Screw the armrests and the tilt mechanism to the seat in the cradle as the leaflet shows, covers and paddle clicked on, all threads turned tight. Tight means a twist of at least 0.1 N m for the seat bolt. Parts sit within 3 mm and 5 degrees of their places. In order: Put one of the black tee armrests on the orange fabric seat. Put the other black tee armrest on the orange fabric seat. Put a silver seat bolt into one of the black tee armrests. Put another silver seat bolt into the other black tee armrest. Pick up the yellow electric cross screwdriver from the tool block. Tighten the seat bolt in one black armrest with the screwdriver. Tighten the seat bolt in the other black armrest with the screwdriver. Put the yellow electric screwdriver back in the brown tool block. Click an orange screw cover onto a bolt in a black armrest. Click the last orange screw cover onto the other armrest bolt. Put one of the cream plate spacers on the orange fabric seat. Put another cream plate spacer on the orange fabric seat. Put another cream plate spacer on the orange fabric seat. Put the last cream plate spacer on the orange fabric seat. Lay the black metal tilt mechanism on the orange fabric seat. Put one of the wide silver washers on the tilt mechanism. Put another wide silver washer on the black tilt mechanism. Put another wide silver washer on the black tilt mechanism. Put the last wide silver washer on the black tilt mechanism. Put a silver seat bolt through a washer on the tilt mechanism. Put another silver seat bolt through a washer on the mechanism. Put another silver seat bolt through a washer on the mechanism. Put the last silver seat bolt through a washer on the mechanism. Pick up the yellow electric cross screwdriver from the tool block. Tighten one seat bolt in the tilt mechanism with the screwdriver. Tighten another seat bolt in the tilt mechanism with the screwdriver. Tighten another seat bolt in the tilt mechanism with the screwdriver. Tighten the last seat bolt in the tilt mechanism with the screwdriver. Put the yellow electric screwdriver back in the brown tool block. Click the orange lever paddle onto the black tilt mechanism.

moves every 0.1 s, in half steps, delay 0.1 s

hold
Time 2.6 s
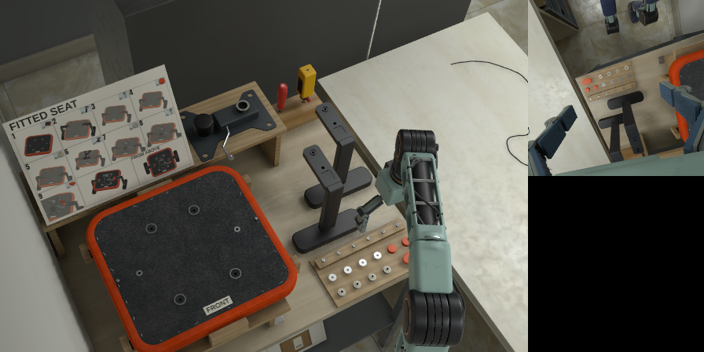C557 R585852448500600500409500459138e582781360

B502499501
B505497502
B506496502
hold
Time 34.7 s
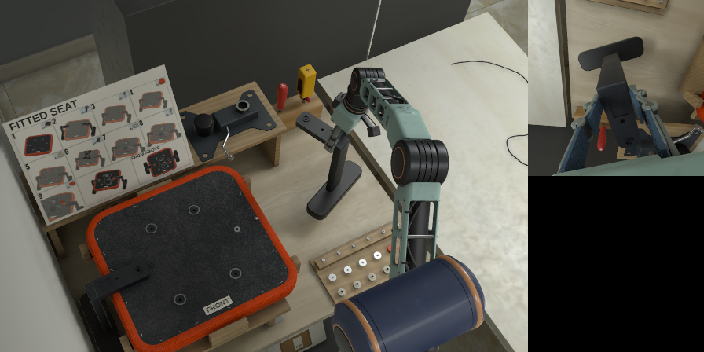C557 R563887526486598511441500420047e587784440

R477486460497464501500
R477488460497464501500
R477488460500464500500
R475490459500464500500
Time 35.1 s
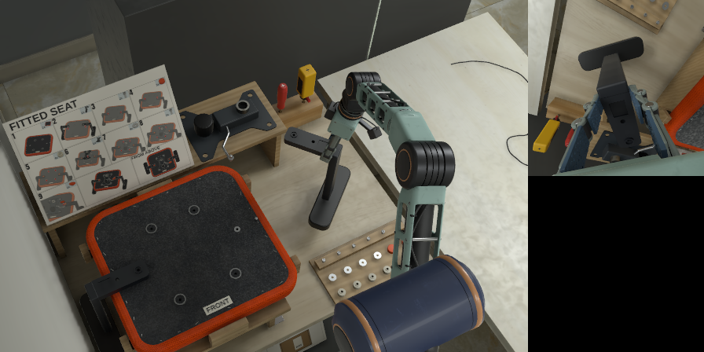C557 R558886518484598506465500406047e589781437

R477490460500466500500
R477492460498464499500
R476492462498464499500
R475494459497466501500
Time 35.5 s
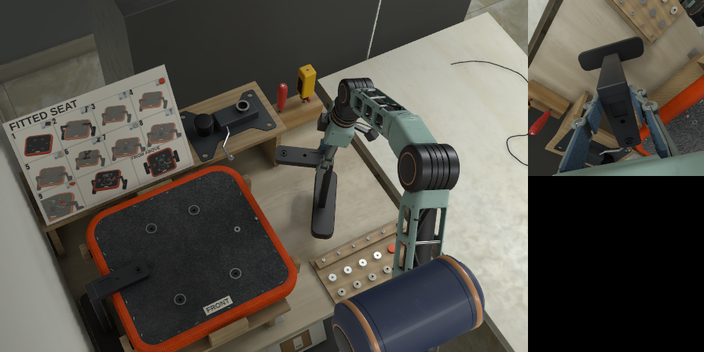C557 R552884509483599502493500400047e589777433

R477492460499466502500
R477494460500464500500e506494492
R474496461500464500500
R472498460497464501500
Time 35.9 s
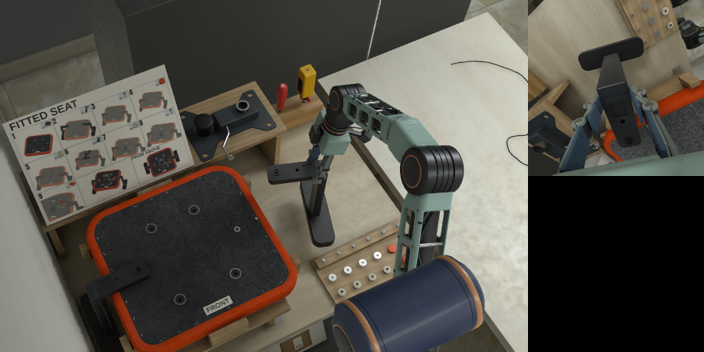C557 R547884500483599497520501402047e590776431

R472498460498466499500
R466502455500472500500
R455508450500478500500
R442520450498488499500
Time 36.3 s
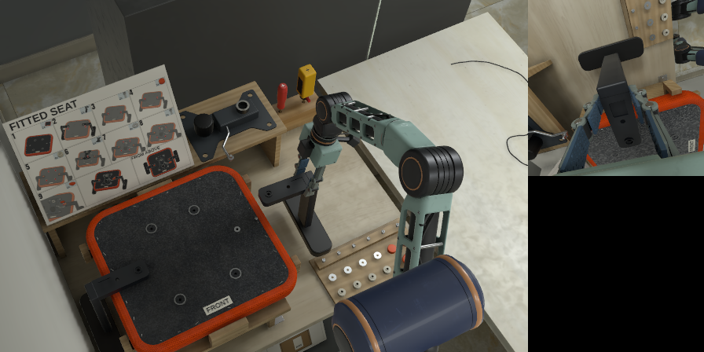C557 R540885491484598493543501410047e589774429

R431532454
R436530463
R449520472
R465510481
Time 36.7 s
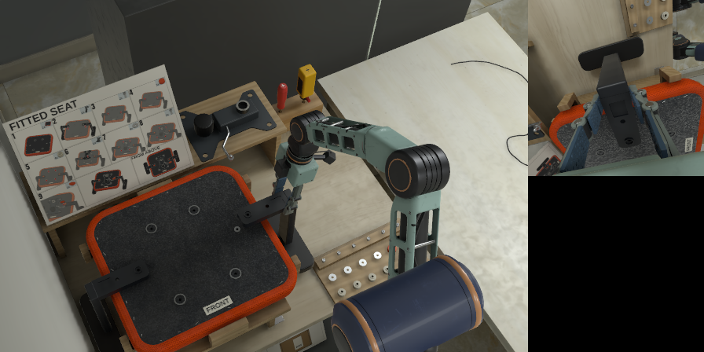C557 R526892481485598492546499411047e583774429

R478504490
R491500496
hold
hold
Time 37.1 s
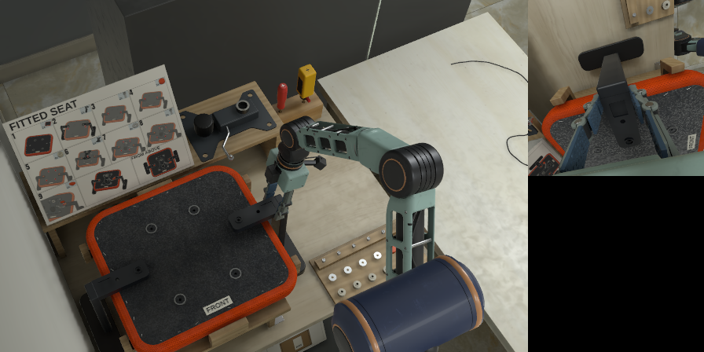C557 R522894479485598491546499411047e580775430

hold
R496500498503498499500
R492504498
R494506499
R497508501
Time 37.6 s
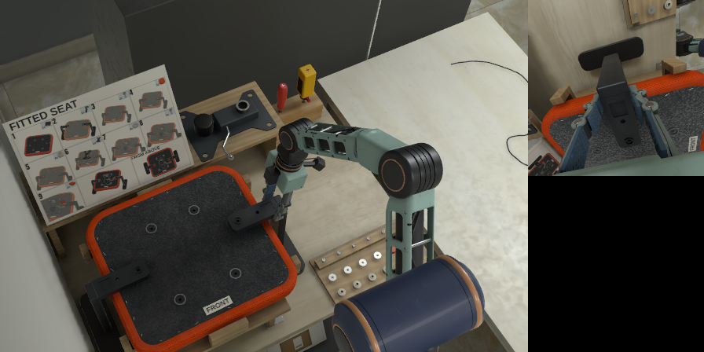C557 R521894479485599493547501411047e580775430

R502508501
R501506498
R501506498
R500506500
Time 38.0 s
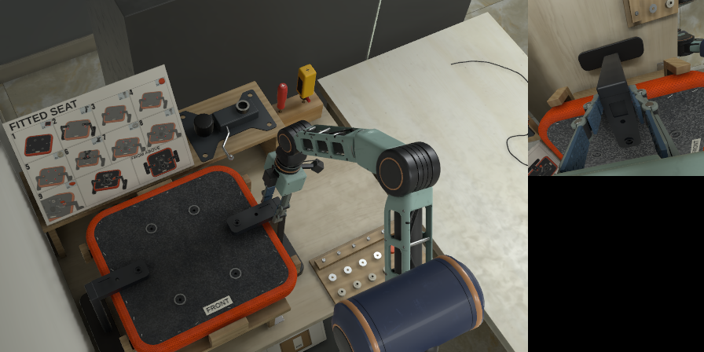C557 R521897479485599492547500412047e579776432

R502510501
R502512501
R501510498
R500506500
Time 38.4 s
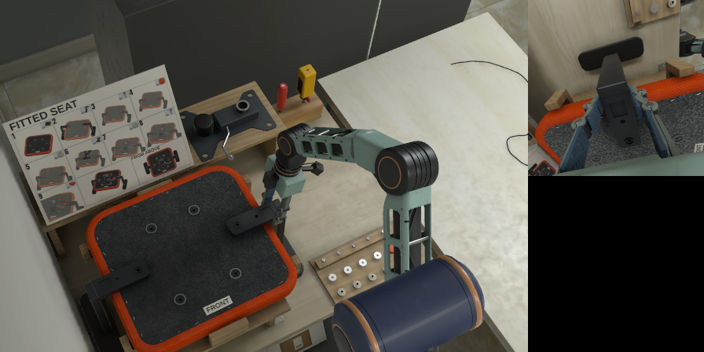C557 R521900479485599492547500412047e579778433

R500502500
hold
hold
R500496500
hold
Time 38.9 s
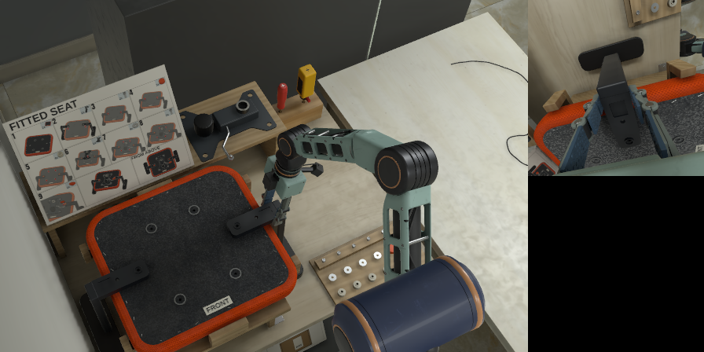C557 R521901479485598492547500412047e579778434

hold
hold
R500500500500500500522
hold
hold
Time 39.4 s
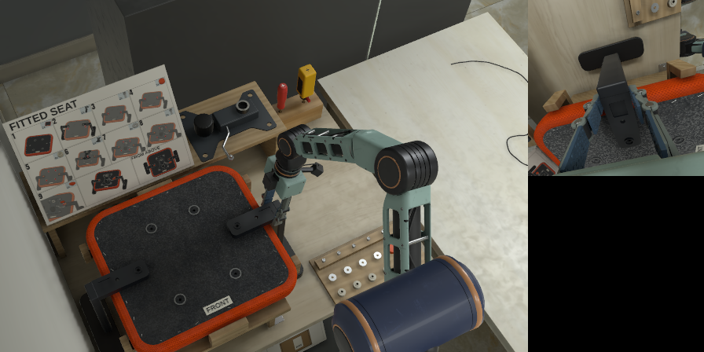C557 R521901479485599492547500412048e579778434

hold
hold
hold
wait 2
R500480500
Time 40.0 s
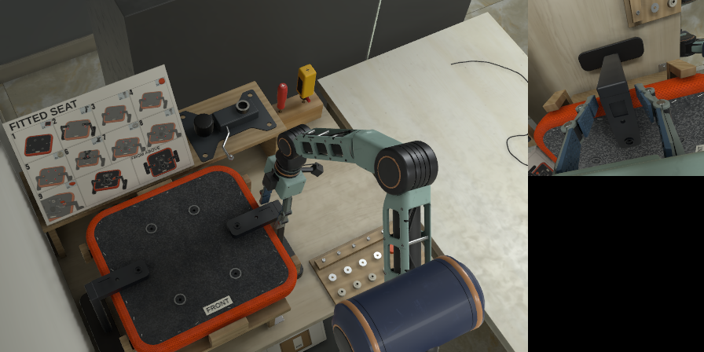C557 R521901479485599492547500412070e579778434

R501460498
R510454498501510498500
R522460495501520498500
R537472491501528498500
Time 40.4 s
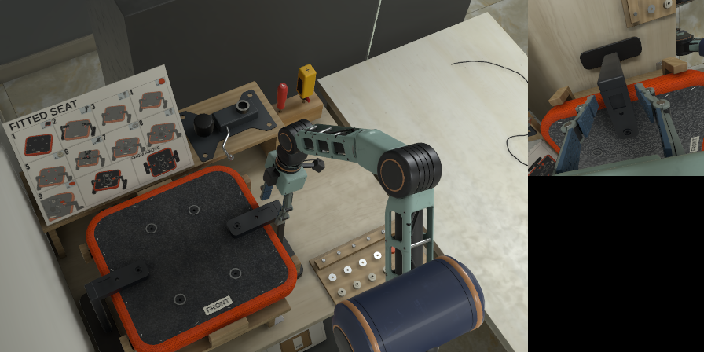C557 R522894479485599493544500410070e580775430

R551486486500532496500
R555500486500534496500
R555510486500536496500
R554518488500536496500
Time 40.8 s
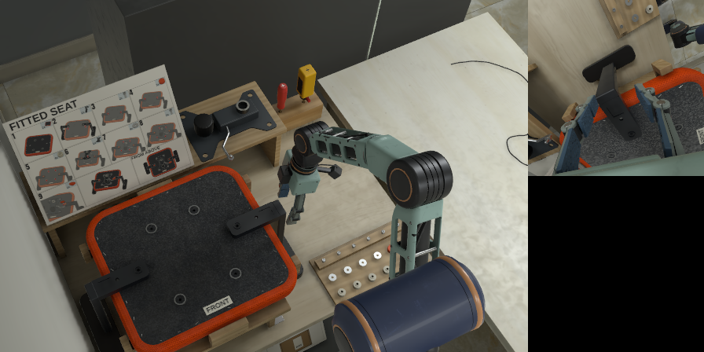C557 R532890476486599497522500402070e582769421

R552526489500536496500
R547534489500536496500
R545538488500534496500
R541542488498534495500
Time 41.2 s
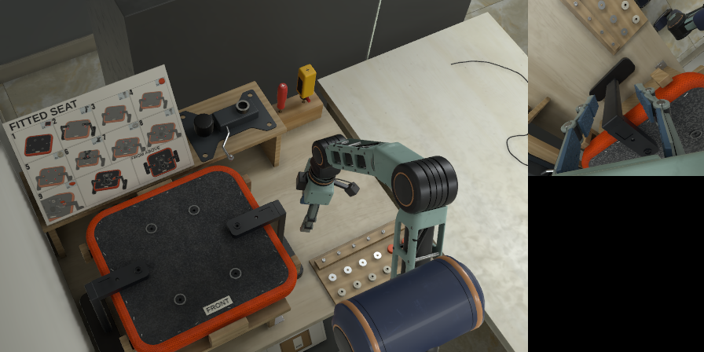C557 R543896474489599501494500400070e583767417

R536546490498536495500
R529550494500536496500
R528552493500534496500
R525554494497534496500
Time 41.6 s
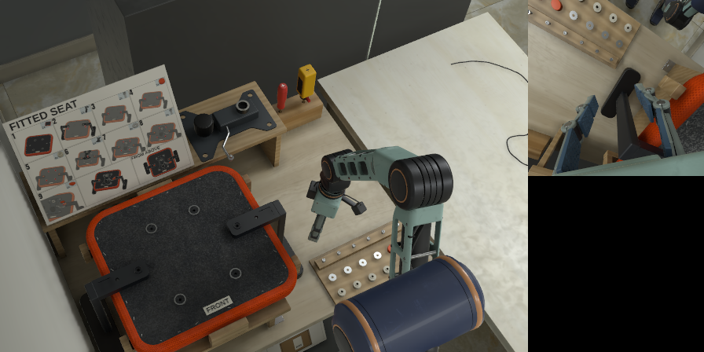C557 R551906472492600503467500406070e581769420

R520556494497536496500
R517556497500536496500
R512556497500534496500
R511558496497534496500
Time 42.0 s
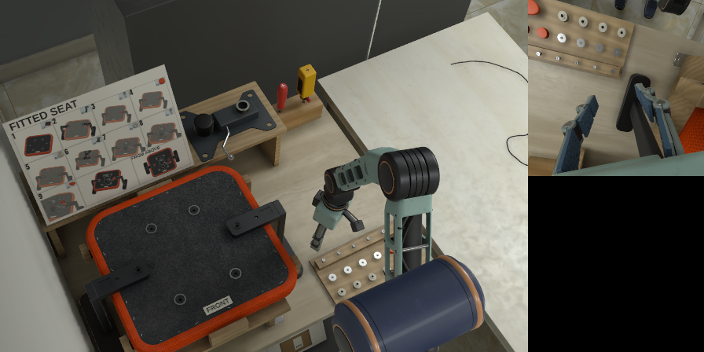C557 R556918471496600503443500418070e577774428

R510558498497536496500
R507558499497536496500
R505556498499534497500
R504550497499530497500
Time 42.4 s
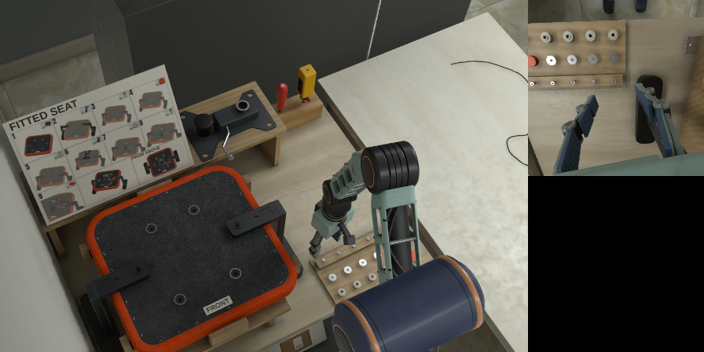C557 R558931471499600501423500437070e571781436

R503544499498526499500
R500536500498516499500
R500528500500506500500
R500516500
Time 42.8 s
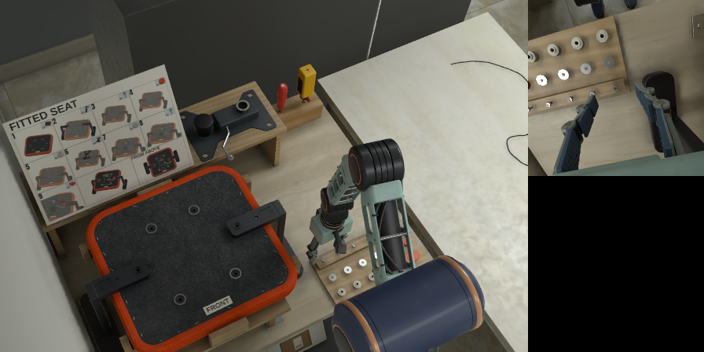C557 R559941470500600500412500452070e567789442

hold
R500500500500500500500
hold
R500502500500500500460
R501514498500500500460
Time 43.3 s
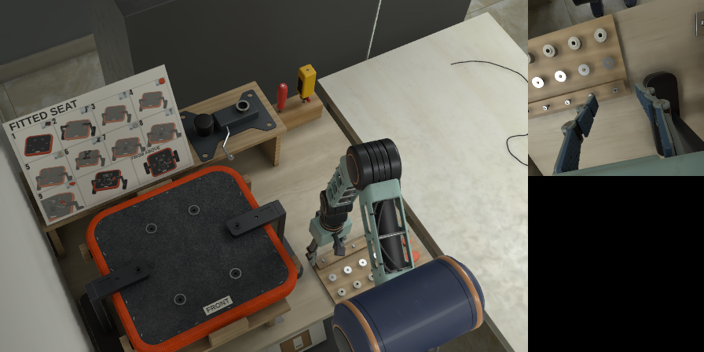C557 R558943470500600500412500453070e566791443

R501526498500500500460
R501526498500500500464
R501522498
R500514500
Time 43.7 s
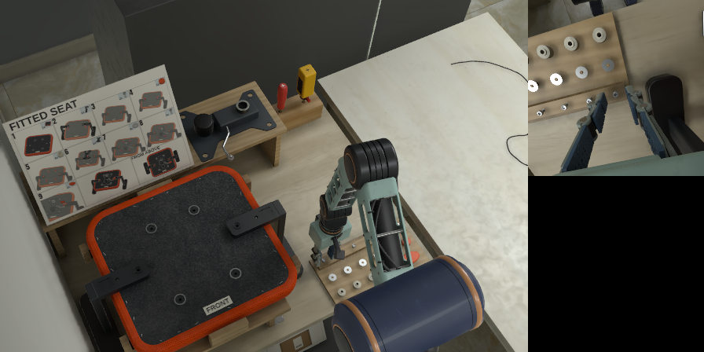C557 R559948470500600500412500453029e566794446

R500508500
R500504500
hold
hold
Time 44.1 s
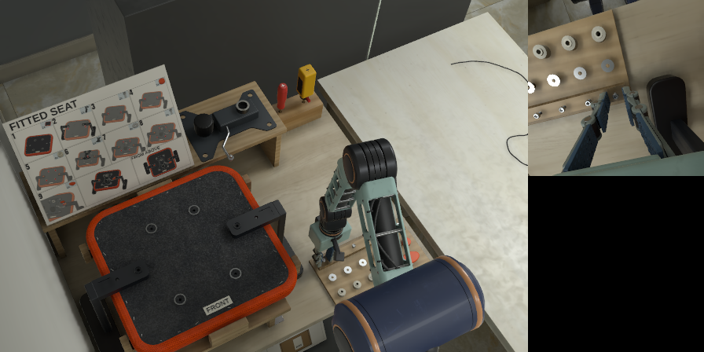C557 R559950470500600500412500453026e566796447

R500500500500500500474
hold
hold
hold
hold
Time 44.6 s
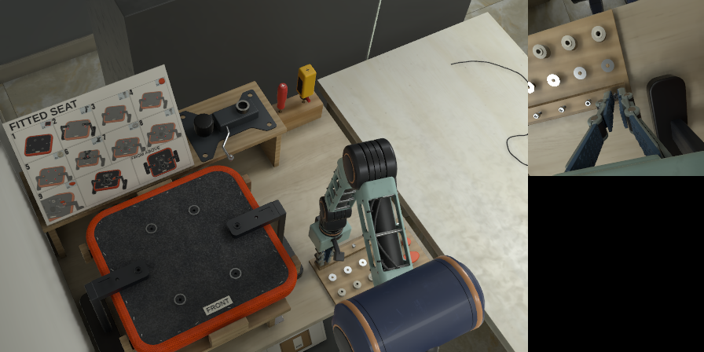C557 R559950470500600500412500453010e566796447

hold
hold
hold
R500484500
R500468500
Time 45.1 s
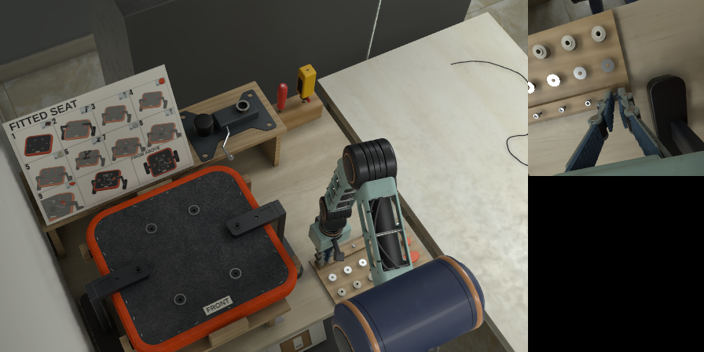C557 R559950470500600500412500453010e566796447

R498452499500504500500
R496440500500506500500
R492422498500510500500
R488404497500514500500
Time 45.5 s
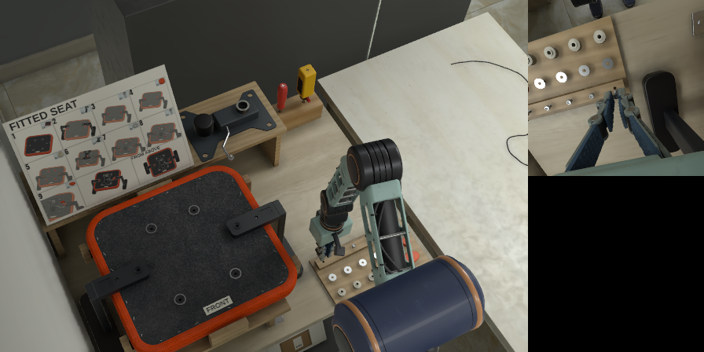C557 R558940470500600500411500455010e567788441

R479396492498514499500
R468398492498514499500
R460402490498514499500
R452408489498514499500
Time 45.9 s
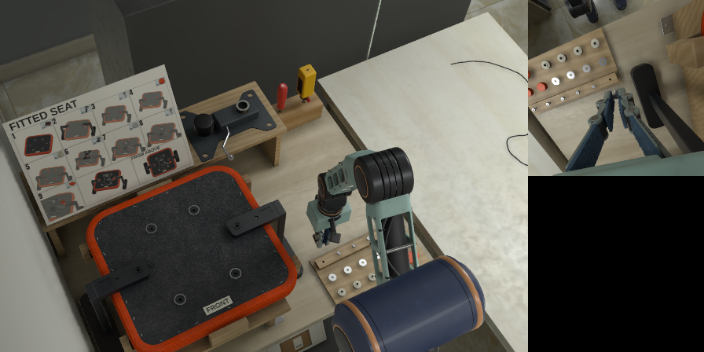C557 R554918469500600501406500465010e567773425

R444412487498514499500
R434418485500514500500
R427424481500516500500
R422430479497516501500
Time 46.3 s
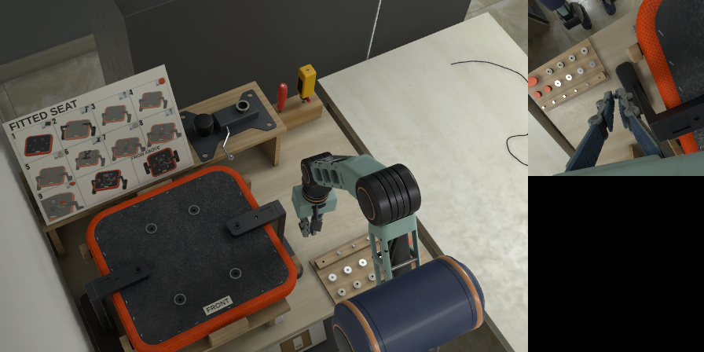C557 R542899465500600501403500475010e566765410

R417440479497514501500
R411446478500514500500
R407454476500514500500
R404460475499514502500
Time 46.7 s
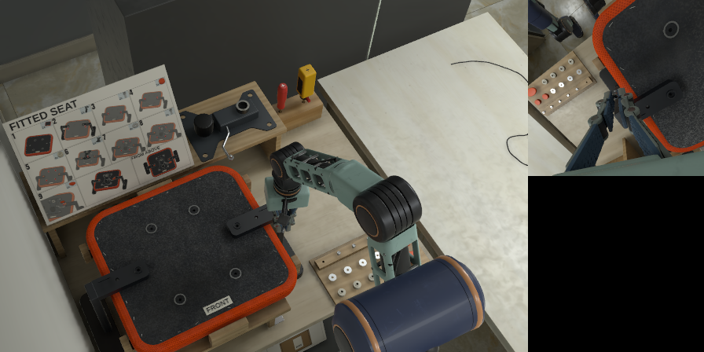C557 R525885460500600500401500486010e564763402

R402466474499514502500
R403472472500514500500
R400476473500514500500
R402482474499514502500
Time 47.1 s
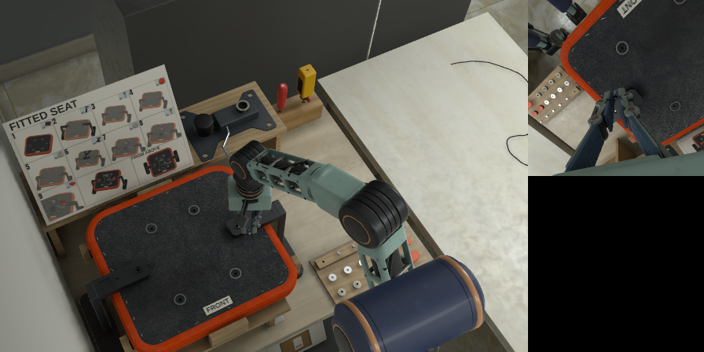C557 R503877454500600500400500497010e557764400

R397488474499514502500
R398492472499514502500
R400496473502514501500
R397500474502514501500
